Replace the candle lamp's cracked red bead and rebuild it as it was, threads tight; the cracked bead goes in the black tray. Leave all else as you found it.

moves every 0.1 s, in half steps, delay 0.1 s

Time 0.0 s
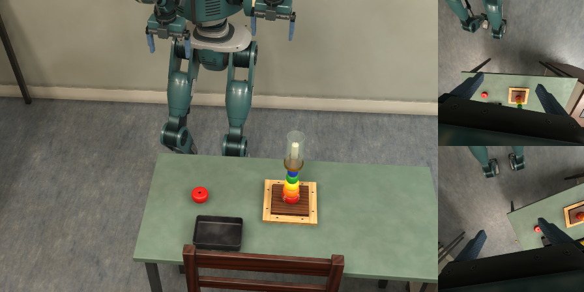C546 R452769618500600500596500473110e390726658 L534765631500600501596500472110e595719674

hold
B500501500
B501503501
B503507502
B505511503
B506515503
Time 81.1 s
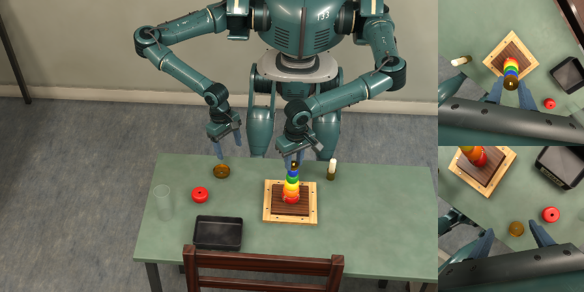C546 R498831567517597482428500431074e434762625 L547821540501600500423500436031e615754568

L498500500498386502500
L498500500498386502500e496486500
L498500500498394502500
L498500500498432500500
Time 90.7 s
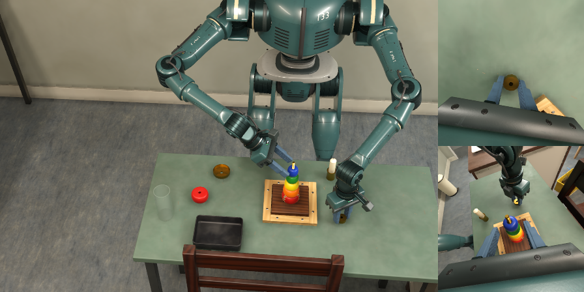C546 R546823538571568482476500403052e454775601 L586866522500600500410500456031e632778572

R522510496
R512506497
hold
hold
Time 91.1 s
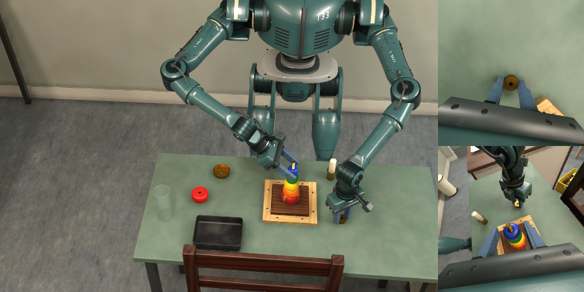C546 R549824538571568482476500403052e456776600 L586866522500600500410500456031e632779572

hold
L500500500
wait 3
R500500500500500500471 L500500500500500500526
hold
hold
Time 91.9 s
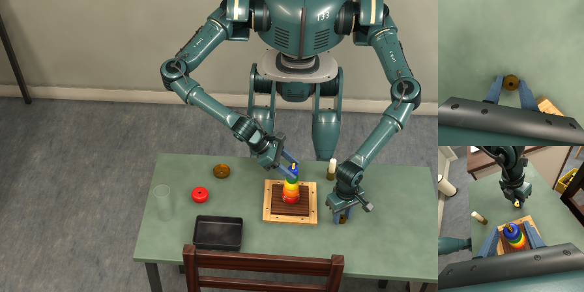C546 R549824538571568482476500403042e456776600 L586866522500600499410500456044e632779572

hold
hold
hold
R500492500 L500492500500508500500
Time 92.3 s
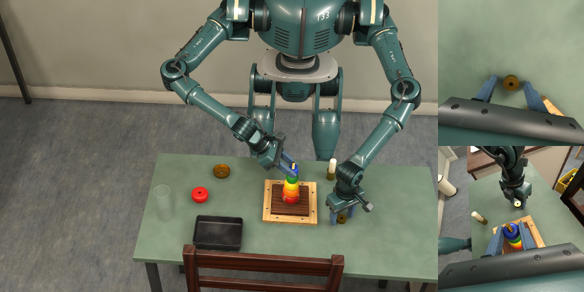C546 R549824538571568482476500403031e456776600 L586866522500600499410500456057e632778572

R500472500 L500474500500528500500
R500450498500500500490 L498452500500548500500
R500436500 L498436500498562500500
R498430502 L498430500492568499500
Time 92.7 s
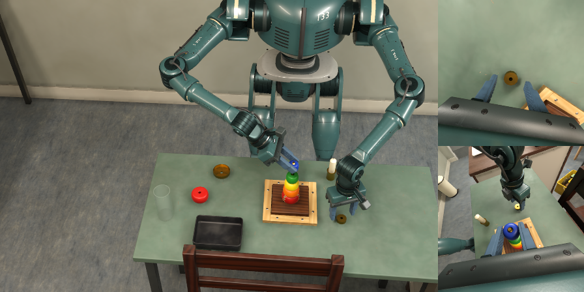C546 R549815538571568482476500403031e455772599 L586857522500600499401500486057e635773571

R494432503 L494432501484568500500
R485442512 L488434501476566503500
R465466530500498500500 L484438504473564507500
R443490549500496500500 L479444506469564511500
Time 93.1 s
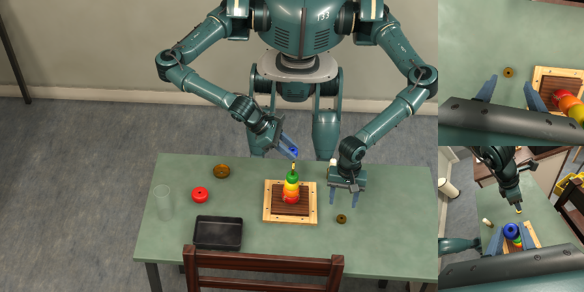C546 R545804541571568482476499403031e451767602 L584843522493598483406500535057e645765573

R422512563500494500500 L471450511470566515500
R415532570502492500500 L466454518472566519500
R417554572502492500500 L460460523474566523500
R427572564500492500500e456516577 L453466529479568528500e541506524
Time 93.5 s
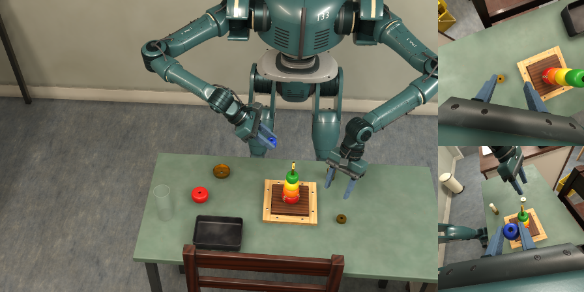C546 R530808553572568485480500402031e441768614 L577833525472592472429500571057e654763577

R441592551500494500500e472520559 L448474536481570530500e532516521
R456606539502494500500e486528540 L442480543484572534500e522530518
R469616528502494500500e498536522 L437490549490572535500e509550511
R476618521500494500500 L435496547494564533500e490556503
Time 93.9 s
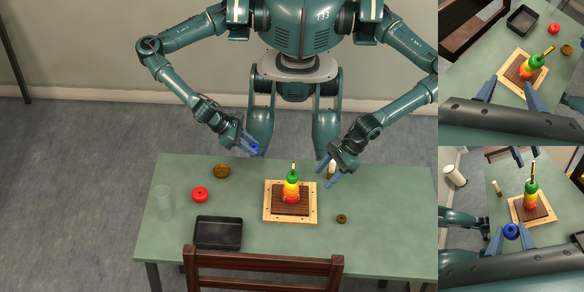C546 R518831564573568489485500401031e434775628 L564828535436576487479500598057e661769582

R482616516500494500500 L439508535496544523500
R485604512 L452512519497524512500
R493580507 L475508507
R496552504 L494502501500502502500
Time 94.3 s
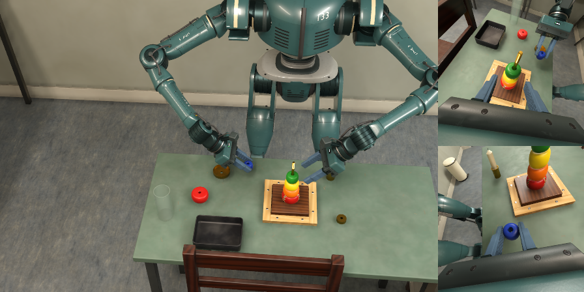C546 R515853566573568491488500401031e437784628 L554829540427568500501501600057e656776580

R498524500
hold
R502500500500498500500 L500500500
hold
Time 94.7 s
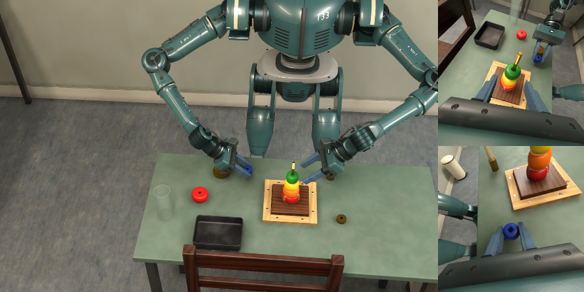C546 R514856566573568491488500401031e438786628 L555829540426568500501500600057e656777580

hold
hold
R498512500 L488506501
R498524500 L474512501
R498528500 L464516502
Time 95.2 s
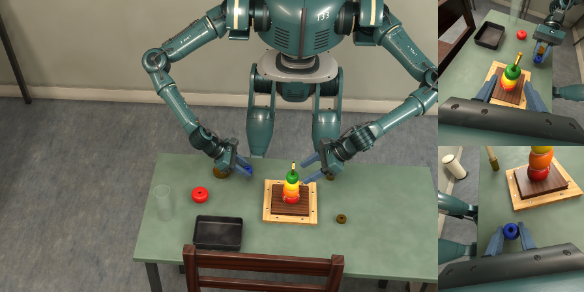C546 R514857567573568491488500401031e438786628 L554829540426568500501500600057e655777580

R498520498 L460516500
R500510500 L466514500
L474510501
L486506500
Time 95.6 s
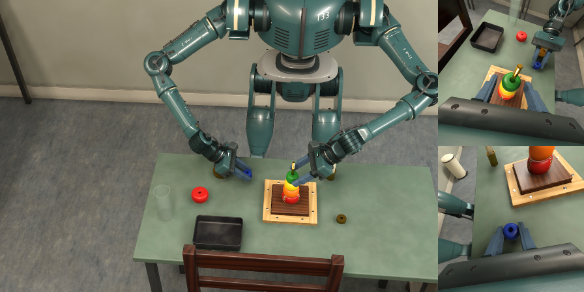C546 R514861566573568491488500401031e439788627 L545833540426568500501500600057e648779577

hold
hold
hold
R500500500
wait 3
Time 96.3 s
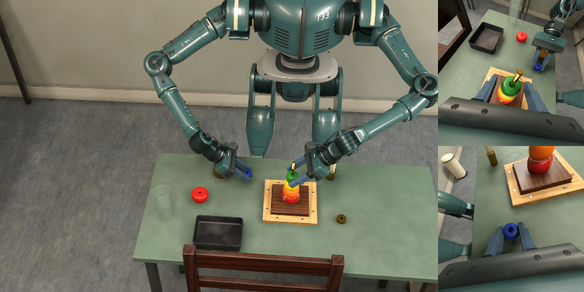C546 R514861566573568491488500401031e439788627 L544833540426568500501500600057e648779577

R500500500500500500531 L500500500500500500472
hold
hold
hold
hold
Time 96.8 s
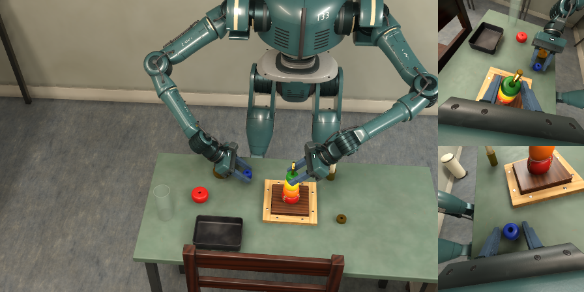C546 R514861566573568491488500401055e439788627 L544833540427568500501500600038e648779577

hold
R498496500 L500492500
R492484501 L500474500
R486468502 L500454500
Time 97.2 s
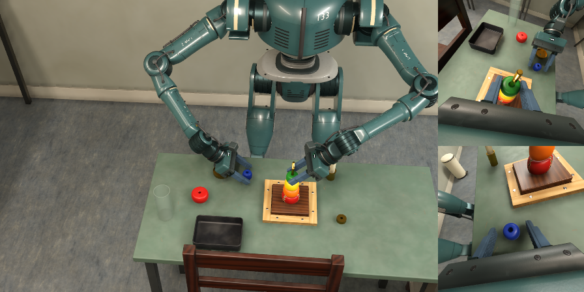C546 R514861567573568492488500401062e439788627 L544833540426568500501500600037e648779577

R480450502 L500438500
R480436500 L500430500
R485426494500502500500 L500428500
R500424486500504500500 L502430502
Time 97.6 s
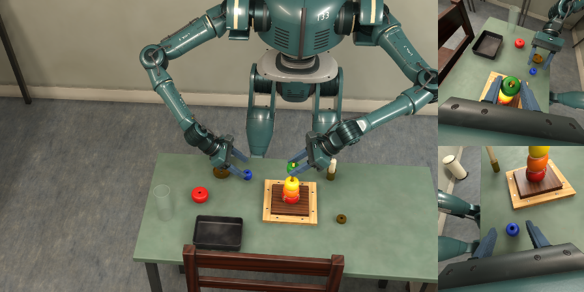C546 R510851567573568491488500401062e436783631 L544821540427568500501500600037e649773576

R521424472500506500500 L504432502
R538434460500508500500 L514442500
R552452446500508500500 L538462500500498500500
R561474437500508500500 L566486501500496500500
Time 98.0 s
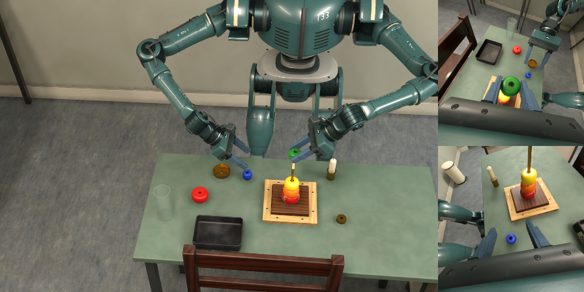C546 R515834560572568487483500401062e436778626 L547806540427568500500500600037e654766577

R569490432500508500500e542504427 L593510502500496500500
R569500434500508500500 L605534504500496500500e574510552
R564504441500508500500 L599558503502494500500e566516553
R557510453500506500500 L583578503502494500500
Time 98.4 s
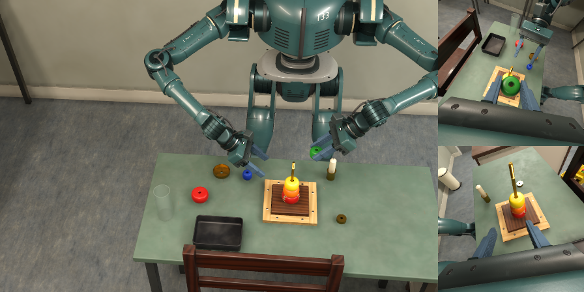C546 R528832547572568484478500402062e443779614 L564808540427568497497501600037e665767584

R543512471 L561598501500494500500
R528510485 L542610499500494500500
R511506495 L528616499500494500500
L520616500500494500500
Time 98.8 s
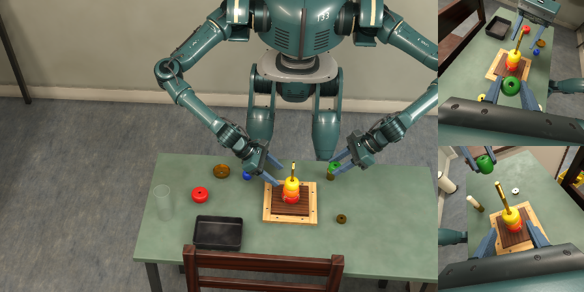C546 R537834540571568483476500403062e451781606 L578828541427568495493500600037e672774592

L516612500500494500500
L514600498
L510576499
L504548500498498498500
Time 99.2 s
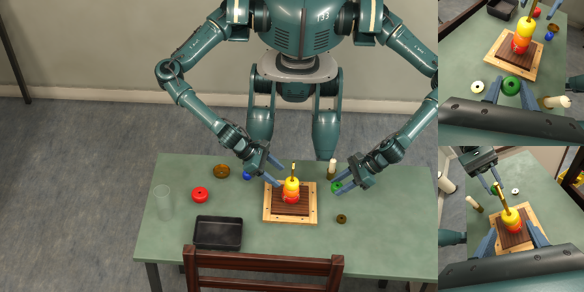C546 R538834540571568482476500403062e451781606 L582853541427568492489500599037e669787594

L500522500
hold
hold
hold
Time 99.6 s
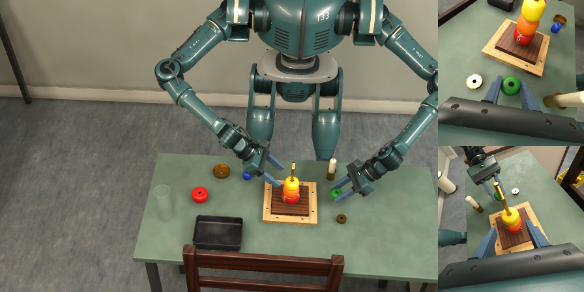C546 R538834540571568482476500403062e451781606 L582858541427568491488501599037e669788595

hold
R514508496 L500512500
R527514493 L500524498
R539518490 L500528500
R541518489 L502522500
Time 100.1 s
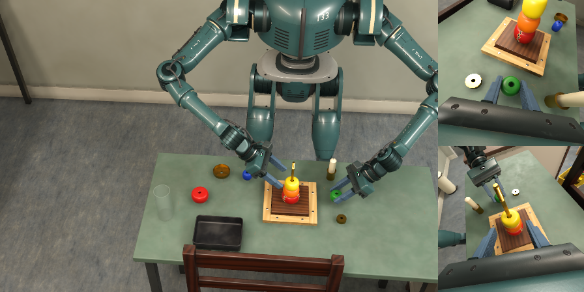C546 R541836539571568482476500403062e454782603 L582861540427568491488501599037e668791595

R537518492
R527514493
R513508494
hold
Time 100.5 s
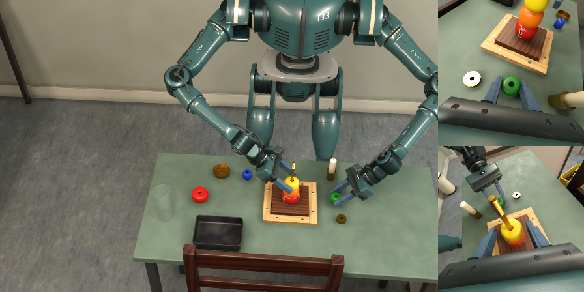C546 R549839538571568482476500403062e459784600 L582862541427568491488501599037e667791595

hold
hold
L500500500
hold
hold
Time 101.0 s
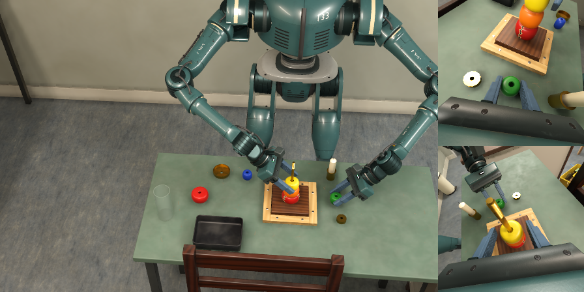C546 R549839537571568482476500403062e459784600 L582862541427568491488501599037e667791595

hold
R500500500500500500473 L500500500500500500530
hold
hold
hold
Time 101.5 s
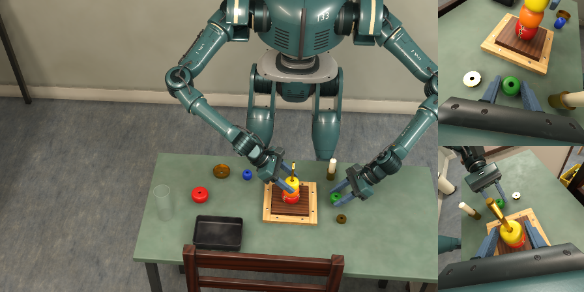C546 R549839537571568482476500403047e459784600 L582862541427568491488501599052e667791595

hold
hold
R500492500 L502496500
R500474500 L508484501
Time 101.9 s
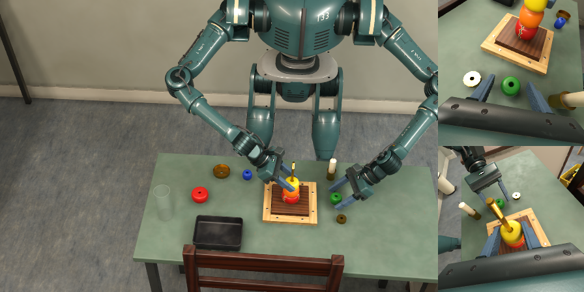C546 R549839537571568482476500403043e459784600 L582862541427568491488501599067e667791595

R500452500 L516466502
R500438500 L523448504
R500430500 L523436504
R500428500 L510434503502502500500
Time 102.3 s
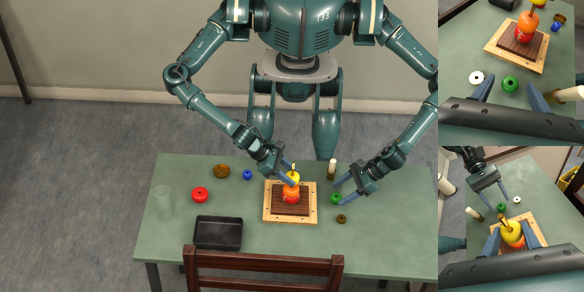C546 R549829537571568482476500403043e457778600 L586854541427568491488501599067e673785597

R500430500 L488440499502506500500
R500430500 L464450498500508500500
R500430500 L439466497500508500500
R496432500 L421484495500510500500
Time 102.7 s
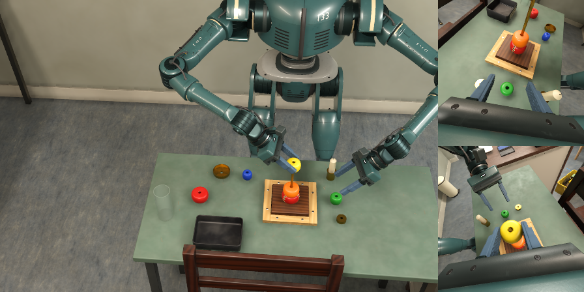C546 R549815538571568482476500403043e455773599 L583843541427568493491500600067e673782595

R484442502500502500500 L409496494500510500500
R462464506 L409504496500510500500
R435488511500502500500 L421508497500508500500e443506462
R409510514500504500500 L441512498
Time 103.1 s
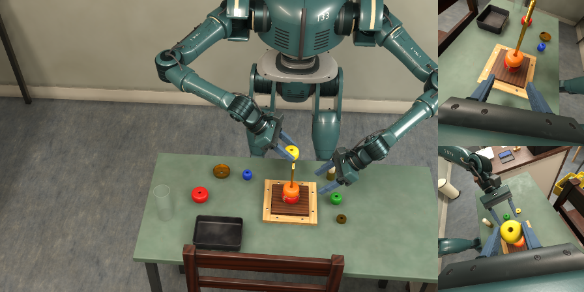C546 R545804538571568481475500403043e452767601 L565841540427568499499500600067e661784586

R399532517500506500500e447508562 L466512498
R405558517500506500500e454518561 L486508500
R421580513500506500500e468526552 L496502500
R441598511500506500500
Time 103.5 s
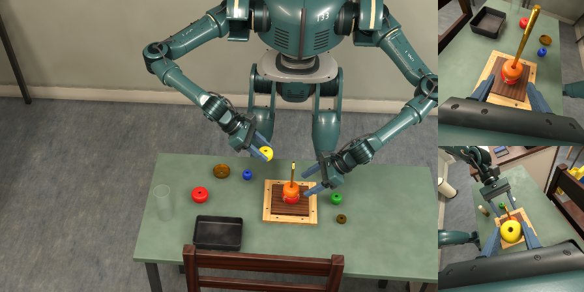C546 R525810542570568478471499404043e441770614 L556843540427568500501500600067e655785582

R458608507500506500500
R472616505
R480616502500504502500
R484612502500506502500
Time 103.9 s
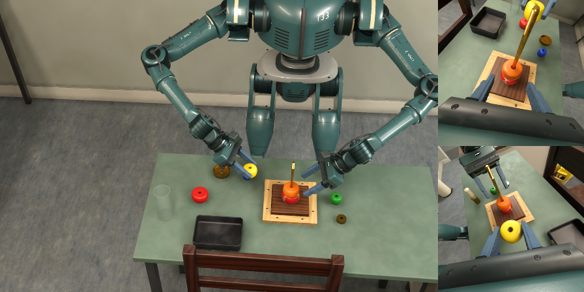C546 R514836543570568476468500405043e440781620 L556843540427568500500500600067e655785582

R488600503
R492576503500502500500
R496548500
R498520500
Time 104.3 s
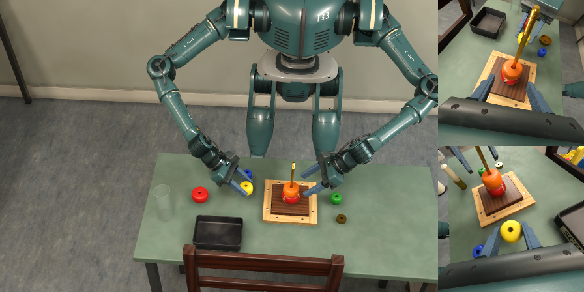C546 R512855544569568474465500406043e443789620 L556843540427568500500500600067e655785582

R500504500
hold
hold
R500512500 L486506500
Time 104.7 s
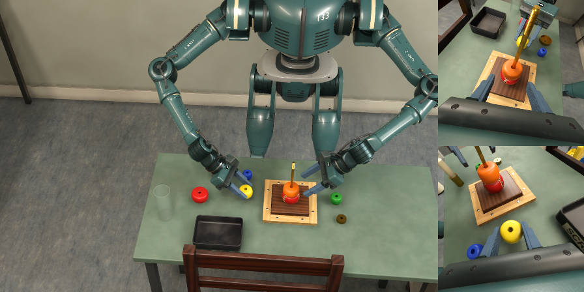C546 R512856544568568474465500406043e444789620 L556843540427568500500500600067e655785582

R498526500 L472512499
R498528500 L460516500
R498520500 L456518501
R502510502 L460516500
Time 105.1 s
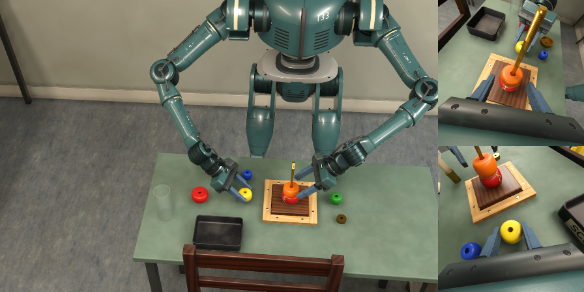C546 R512861544569568474465500406043e445792620 L549847540427568500501500600067e648787580

R500504500 L472512499
L486506500
hold
hold
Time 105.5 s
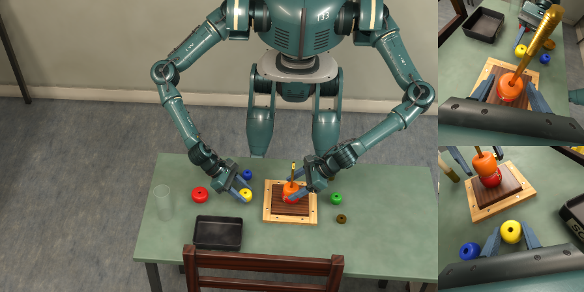C546 R512861544569568474465500406043e445792620 L545848540427568500500500600067e645788579

hold
hold
R500500500
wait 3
R500500500500500500530 L500500500500500500474
hold
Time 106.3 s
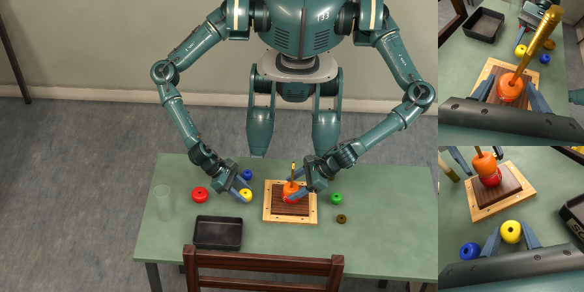C546 R512861544568568474465500406044e445792620 L545848540427568500500500600067e645788579

hold
hold
hold
hold
